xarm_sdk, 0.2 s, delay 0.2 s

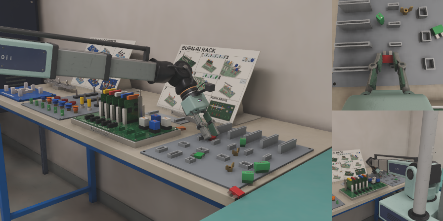R 747 -342 20, 0 -63 -77, -100 0 0, 28. Base. Camera -149 -1077 390, 67 70 -25, 73 -69 0
arm.set_servo_cartesian([746.7, -342.4, 19.7, -179.7, -39.3, -90.4])
arm.set_gripper_position(246)
base.move(0.0, 0.0, 0.0)

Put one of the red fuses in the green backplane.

arm.set_servo_cartesian([736.4, -328.1, 77.4, -179.9, -34.1, -90.3])
arm.set_gripper_position(159)
base.move(-0.2, 0.0, 0.0)
